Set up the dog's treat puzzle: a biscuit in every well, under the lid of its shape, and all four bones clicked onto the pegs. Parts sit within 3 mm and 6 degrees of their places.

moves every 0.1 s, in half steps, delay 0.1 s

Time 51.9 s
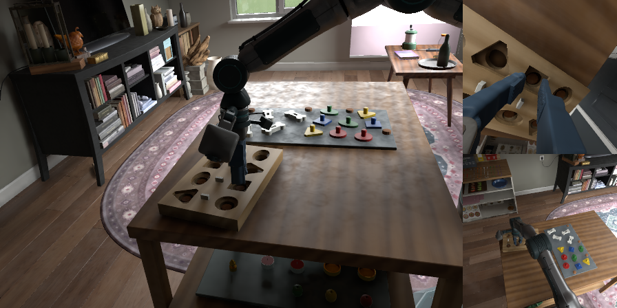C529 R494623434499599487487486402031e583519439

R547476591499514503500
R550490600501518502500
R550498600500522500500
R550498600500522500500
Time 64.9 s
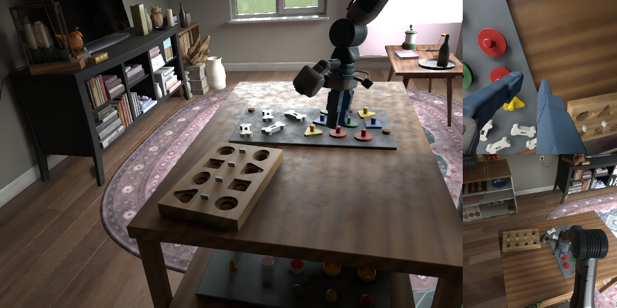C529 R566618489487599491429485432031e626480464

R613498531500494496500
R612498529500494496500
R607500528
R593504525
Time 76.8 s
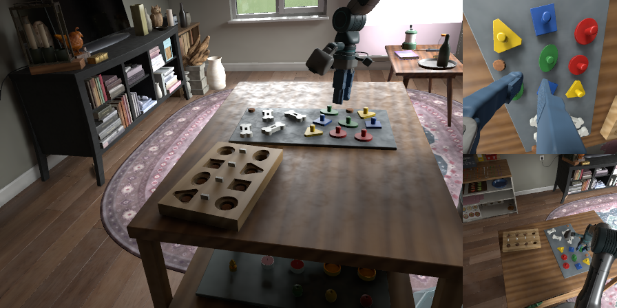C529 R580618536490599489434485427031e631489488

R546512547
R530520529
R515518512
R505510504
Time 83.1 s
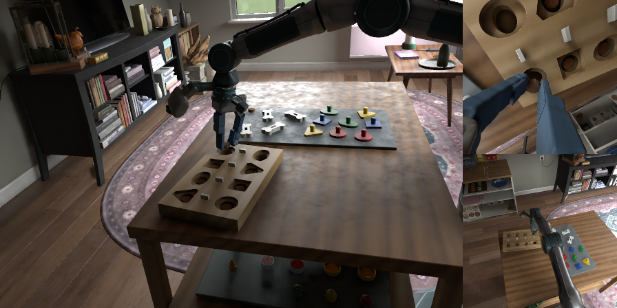C529 R483625483488599494411486456022e580535462

hold
hold
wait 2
R504496500
R506496501
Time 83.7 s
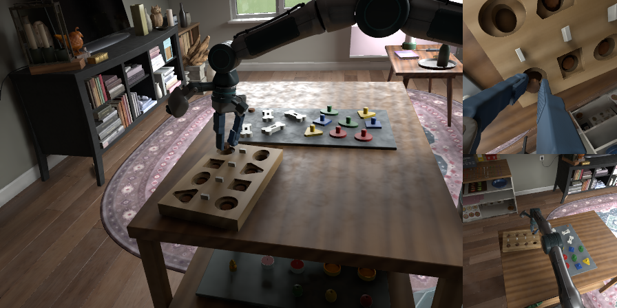C529 R483626483487599494411486456022e580535462

hold
hold
hold
R502504496
R502510492
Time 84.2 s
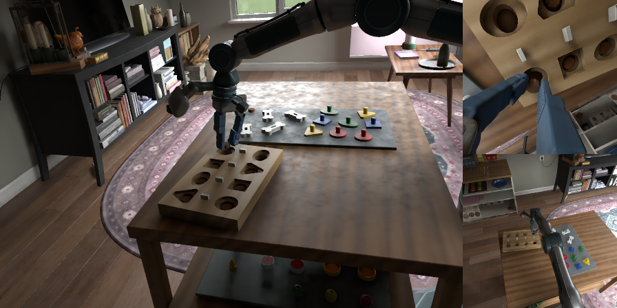C529 R483625483487599494411486456022e580534462

R502508492
R502502496
hold
hold
R502498499500500500503
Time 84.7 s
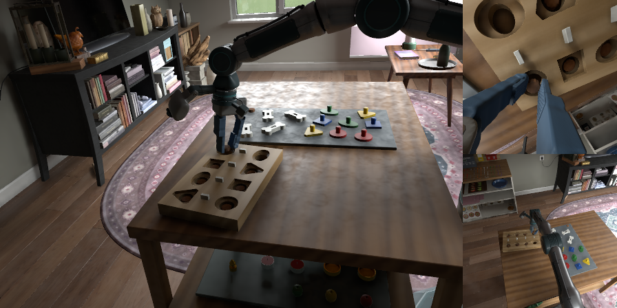C529 R483627482487599494411486456022e579535461

hold
hold
hold
hold
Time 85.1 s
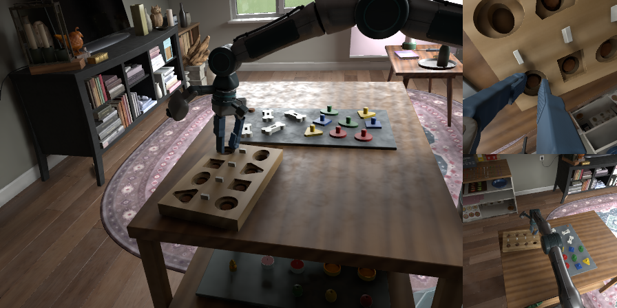C529 R483627482487599494411486456025e579535461

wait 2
R503474501500500500506
R503452505
R509442534502498503500
R518452564506496506500
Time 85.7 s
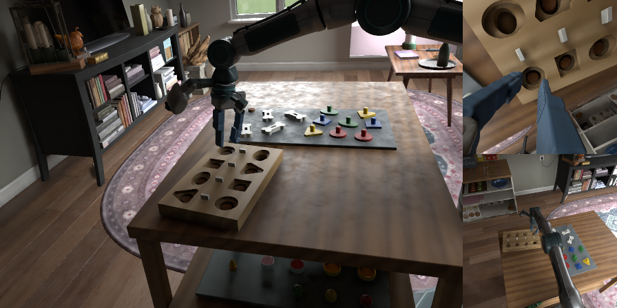C529 R483621483487599494411486456031e580534461

R526470592510494508500
R528486603512490509500
R530496609515490509500
R527498608514490510500
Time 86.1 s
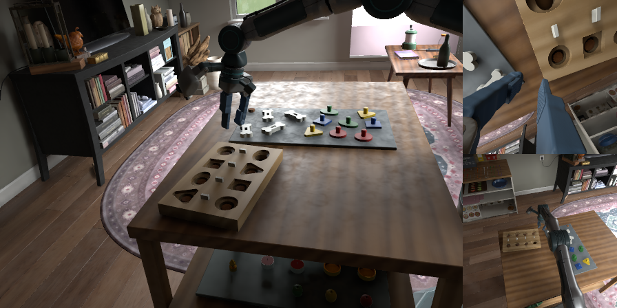C529 R487617502482598501415484450031e585527468

R529498607514490510500
R529496607514492510500
R529494607514492510500
R528496605514490510500
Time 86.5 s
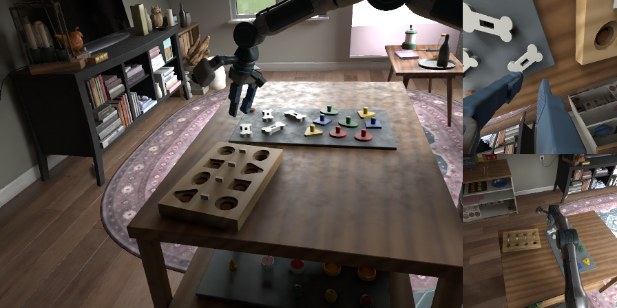C529 R493617525474596508420483442031e590524477

R528498605512490511500
R528498605512492511500
R528496605513492513500
R527494604513492513500
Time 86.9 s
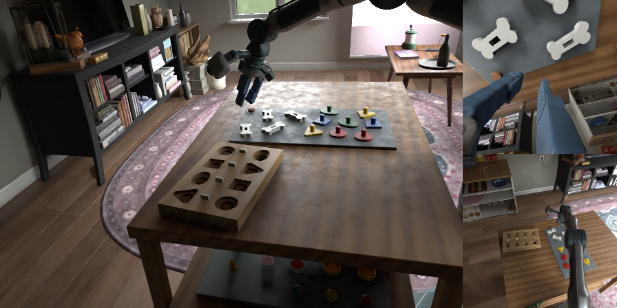C529 R498617548465593514426482436031e595525487

R526498592510494508500
R522504578506496506500
R515512554
R511518533
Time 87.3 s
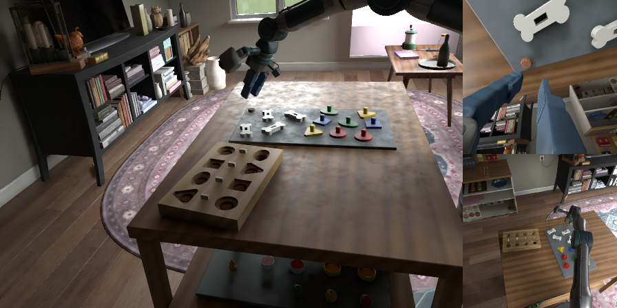C529 R503618567459590517430481431031e599530496

R506516513
R504508502
R503500498
hold
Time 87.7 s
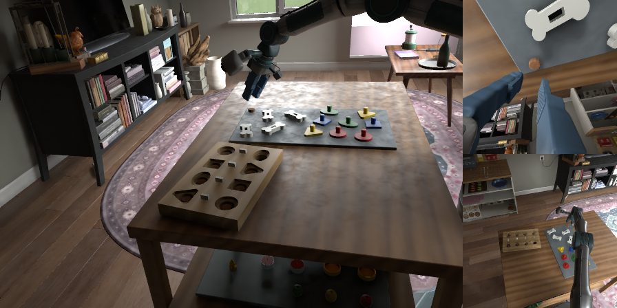C529 R504621570459590517430481431031e599535499

hold
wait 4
R501496494
hold
R500496496
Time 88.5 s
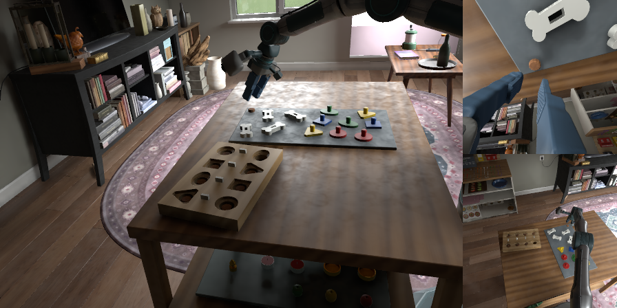C529 R504621569459590517430481431031e600534499

hold
hold
R501514494
R499532494
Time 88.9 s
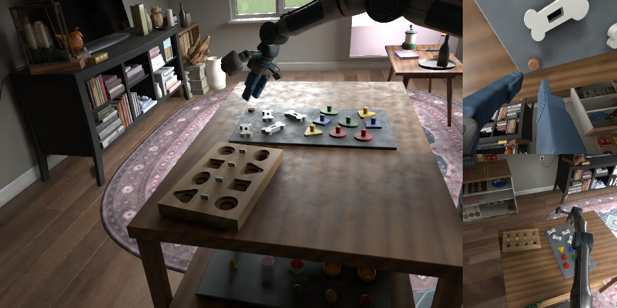C529 R503621569459590517430481431031e599534499

R499542494
R500538496502500499500
R501526497
R501518497
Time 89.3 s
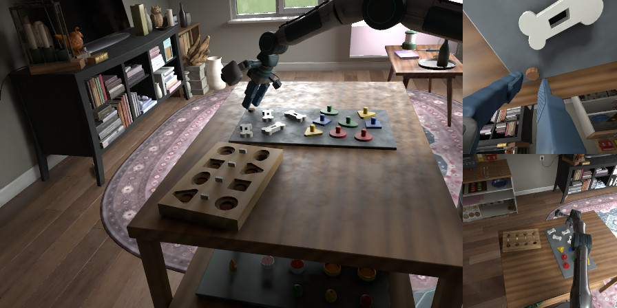C529 R503630569460590517430482431031e598539499

R501506497
R502500496
hold
hold
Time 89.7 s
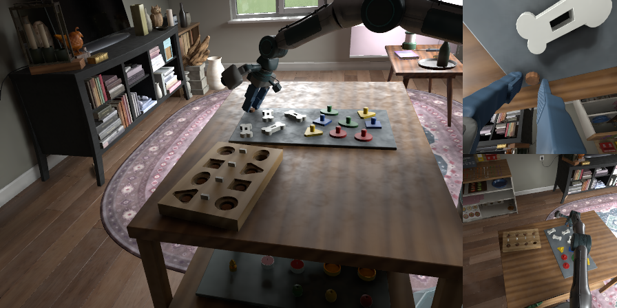C529 R503632569460590518430482431031e598541499

R502496499500500500489
hold
hold
R502496496
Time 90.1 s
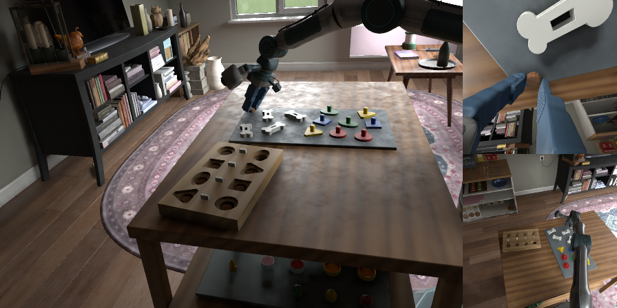C529 R503632569460590517430482431022e598541499

hold
hold
R502474496
R502452492
R504436469501496502500
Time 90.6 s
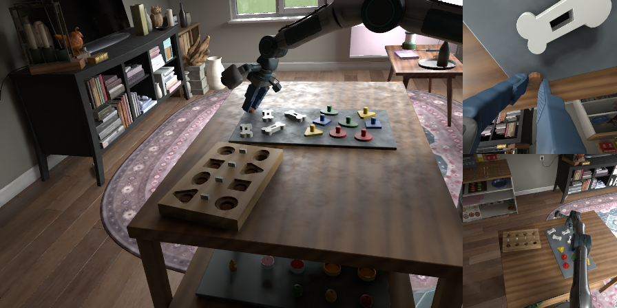C529 R503631569460590517429482431022e598540499

R505442440500494500500
R505460412500492500500
R506484395499490498500
R506498388499488498500
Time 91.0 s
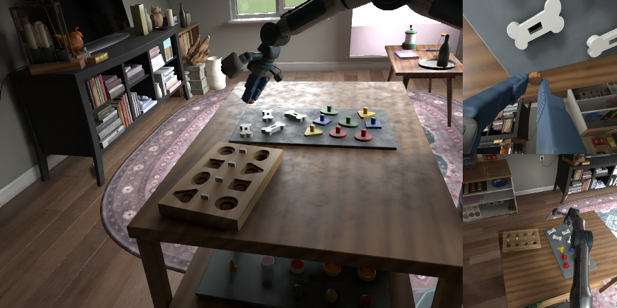C529 R503620558459590516432482429022e600525493

R505496391500486500500
R507496390500486500500
R506498388499488498500
R506498388499488498500
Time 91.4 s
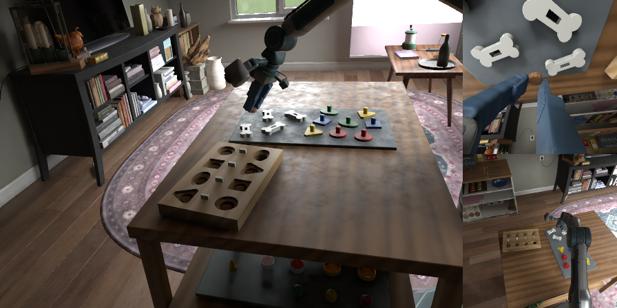C529 R504620536457589513439482423022e601512483

R505498391499486498500
R505496391498486501500
R504498389498488501500
R506498388499488498500
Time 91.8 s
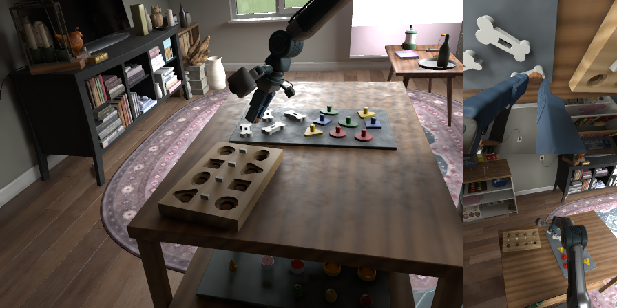C529 R505620513457590509446482417022e601503472

R507498390499486498500
R505496391500486500500
R506498393498488501500
R505500403497492499500
